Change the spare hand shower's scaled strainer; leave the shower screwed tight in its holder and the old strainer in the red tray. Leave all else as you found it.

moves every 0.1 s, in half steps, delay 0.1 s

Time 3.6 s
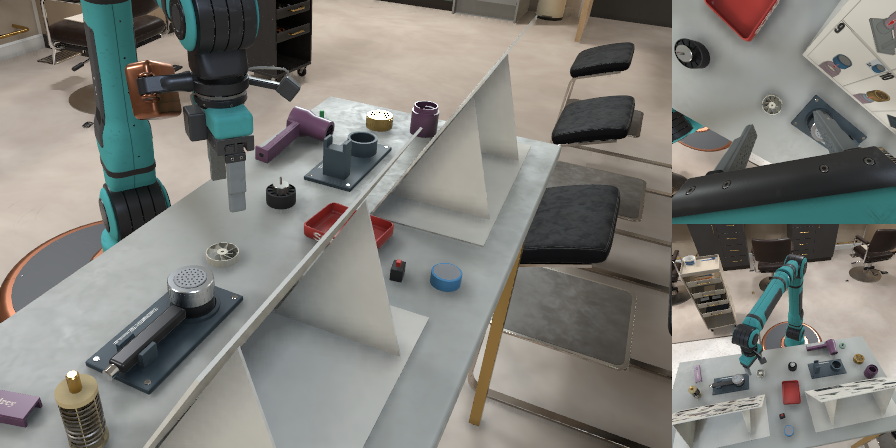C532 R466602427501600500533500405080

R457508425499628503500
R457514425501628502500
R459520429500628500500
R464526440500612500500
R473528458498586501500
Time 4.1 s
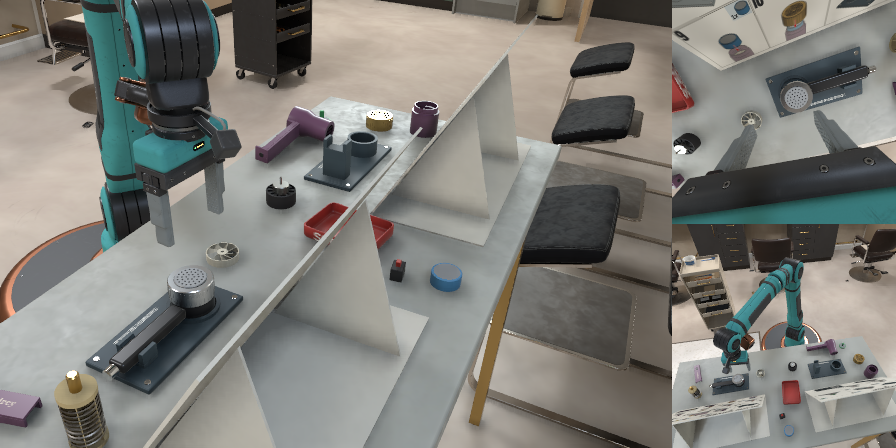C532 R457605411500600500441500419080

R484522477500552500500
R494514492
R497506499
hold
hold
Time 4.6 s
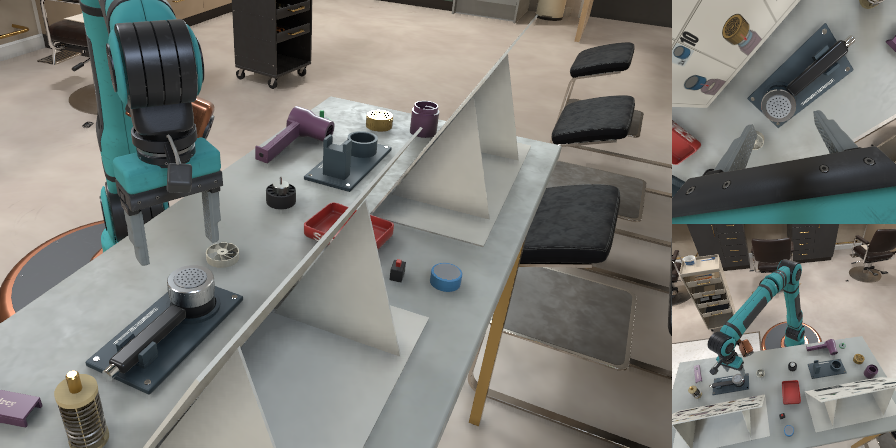C532 R454610406500600501419500442080

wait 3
R497494504
hold
R497494504
R497496504
hold
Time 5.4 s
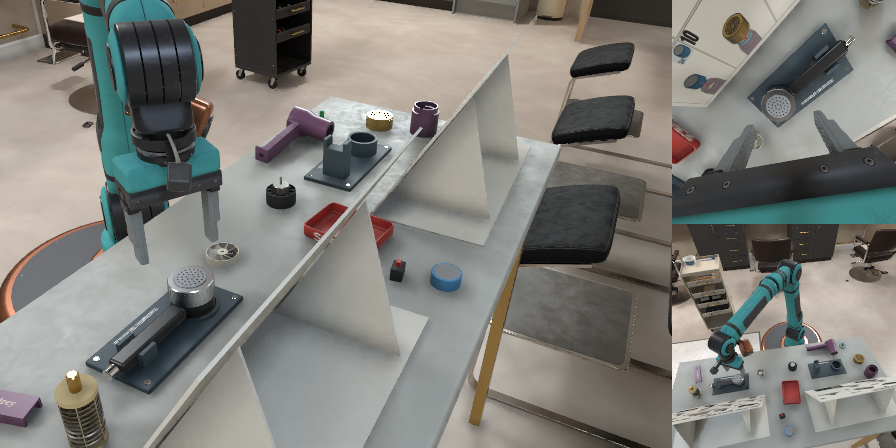C532 R454609406500600500419500441080

hold
R504510500
R510524497
R515538495
R513542496
R510542497
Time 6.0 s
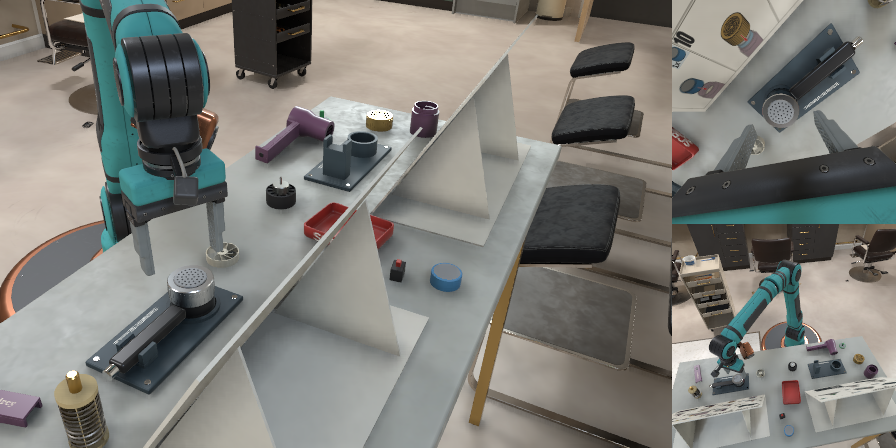C532 R456613406500600501419500441080

R505542502
R503540501497498499500
R499536503
R499522503
R499508503500500500500
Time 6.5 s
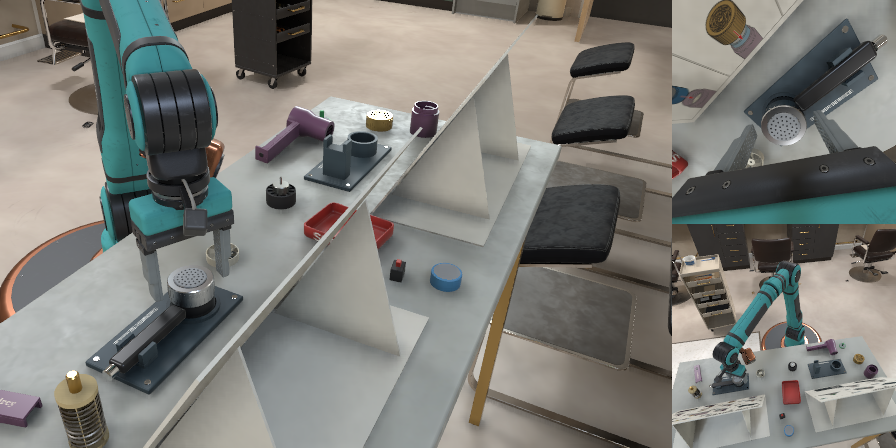C532 R457622405500600500420500441080

hold
hold
R498498501500500500460
R498498501500500500460
R498498501500500500460
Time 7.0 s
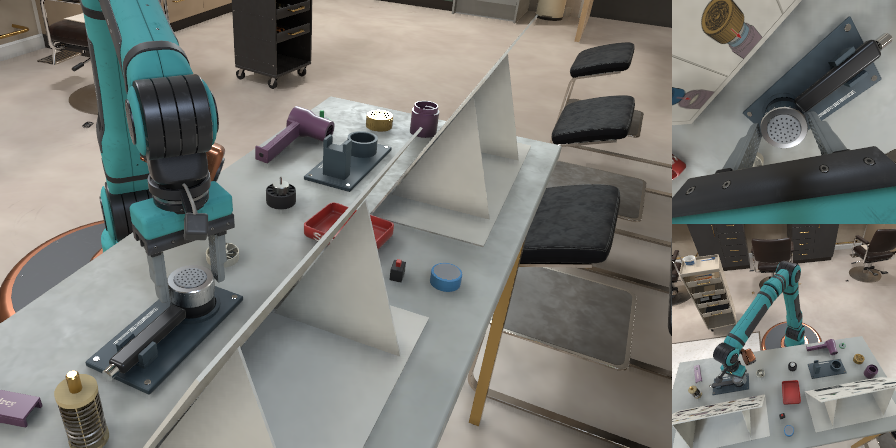C532 R457624405500600500420500441057

R499498503500500500490
R499498503500492500490
R499498503500454500490
R499498503500408500500
R499498503500372500500
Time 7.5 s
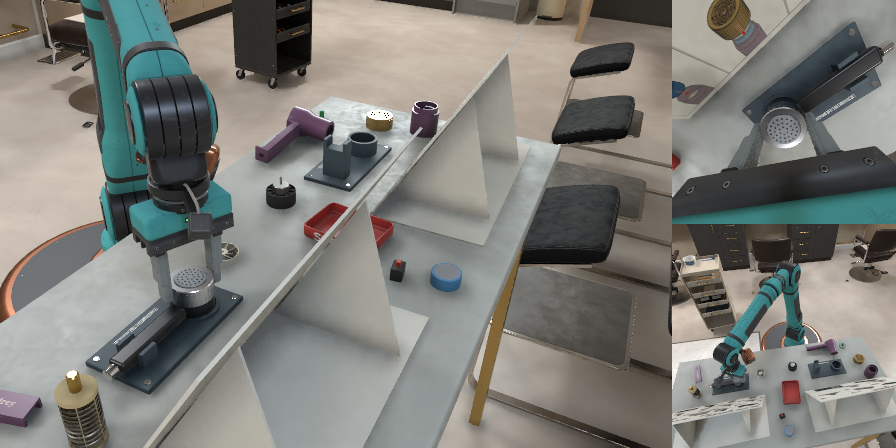C532 R457624405500600500428500431057

R499498503500360500500
R499498503500358500500
R499498503500360500500
R500498504500360500500
R500498504500360500500
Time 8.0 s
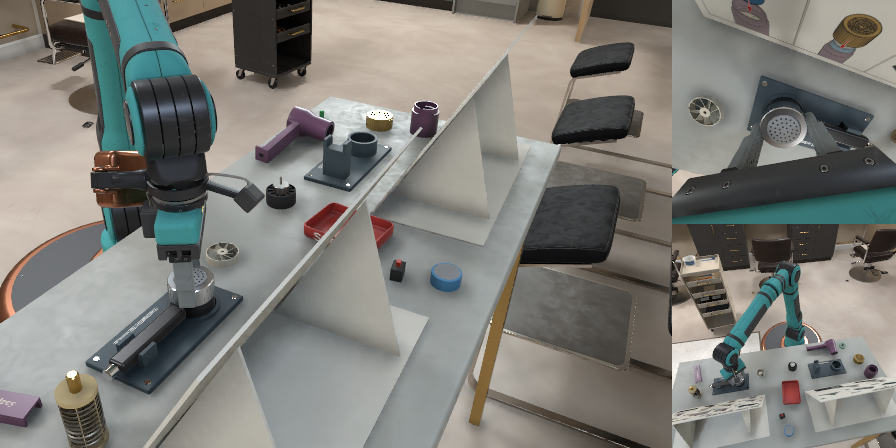C532 R457624405500600500521500402057

R500498504500358500500
R500498504500358500500
R499498507500358500500
R499498507500360500500
R499498507500360500500
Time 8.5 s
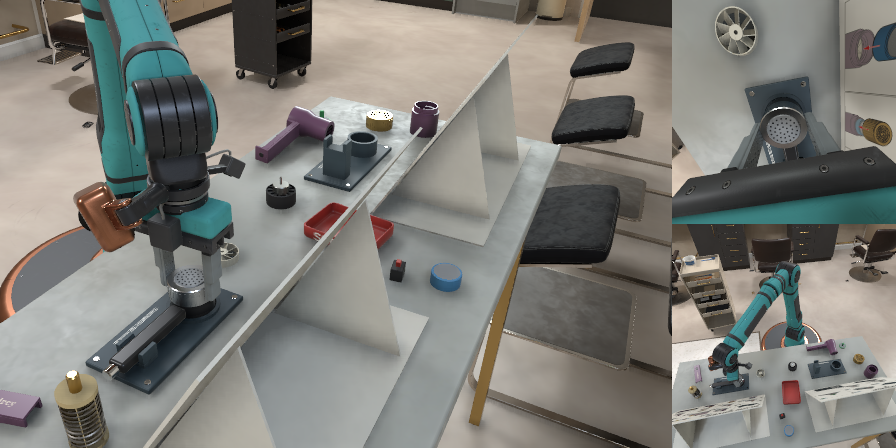C532 R457624405500600500592500460057

R499498507500360500500
R497498508500360500500
R496498506500360500500
R496498506500358500500
R496498506500358500500
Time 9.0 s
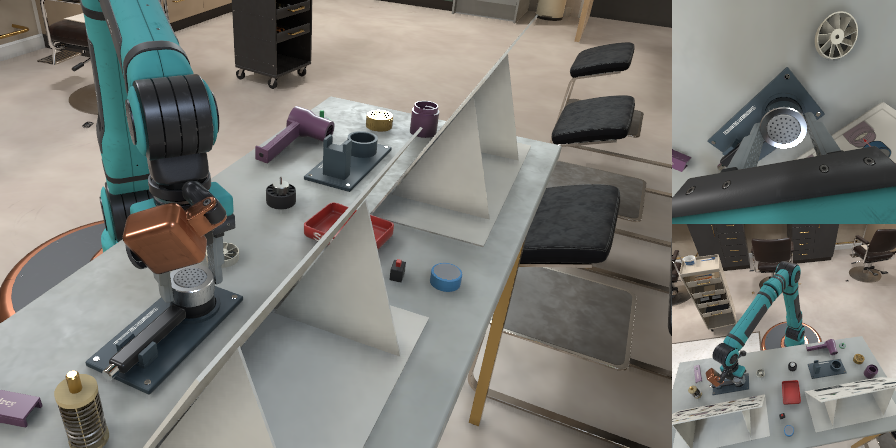C532 R458624405500600500574500567057

R496498506500358500500
R496498506500360500500
R495498504500360500500
R495498504500360500500
R495498504500360500500
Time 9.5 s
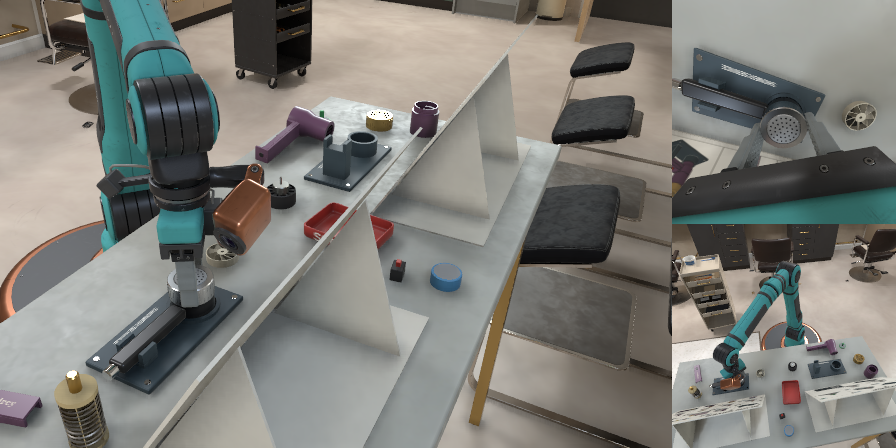C532 R458623405500600500479500598057

R495498504500360500500
R495498503500360500500
R495498503500360500500
R496498502500358500500
R496498502500366500500
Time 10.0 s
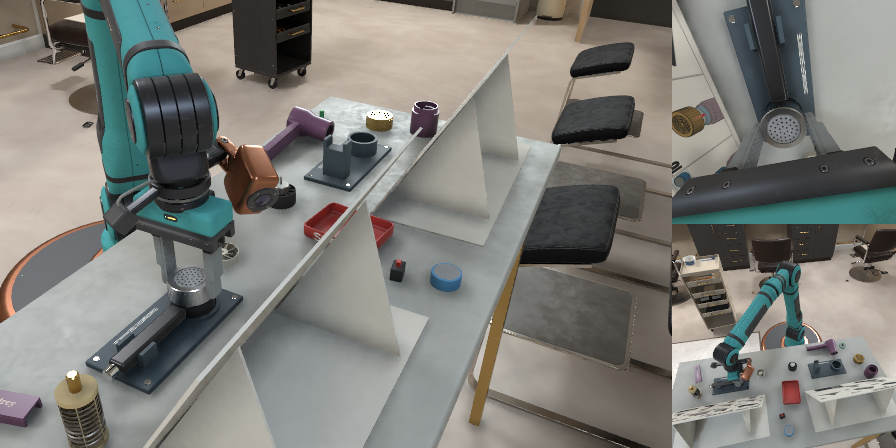C532 R458623405500600500405500531057

R496498502500406500500
R498498501500452500500
hold
hold
hold
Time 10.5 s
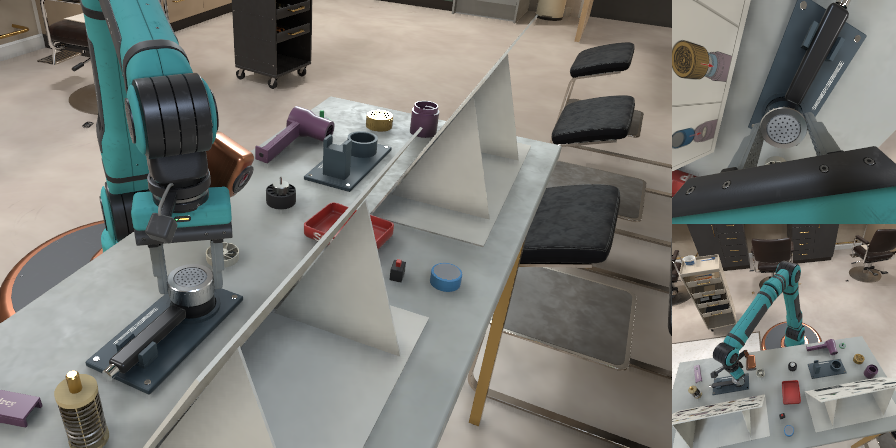C532 R457623405500600500402500479057

R498498501500500500510
hold
hold
hold
R497498504500508500500
R499498503500546500500
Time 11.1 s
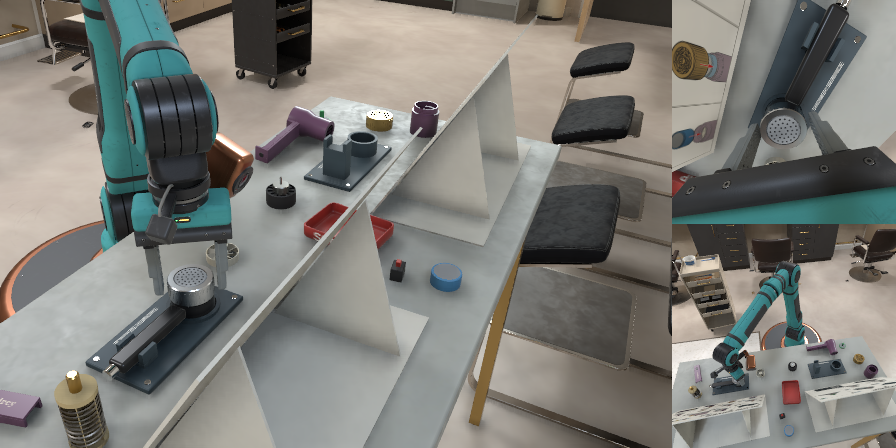C532 R457624405500600500402500479067

R499498503500590500500
R499496503498624501500
R499496503498636501500
R499496503497640499500
R498498501499640498500
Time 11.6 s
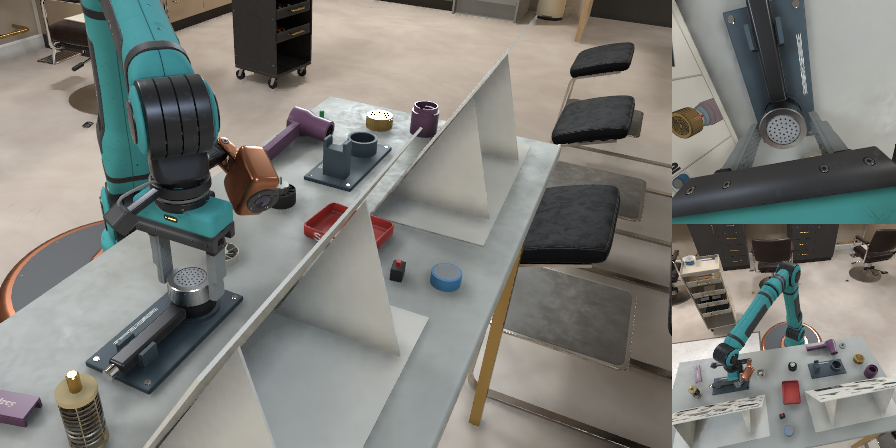C532 R457624405499600500413499550067

R498498501499640498500
R498498501500640500500
R499496503500640500500
R497496504500640500500
R497496504498640501500
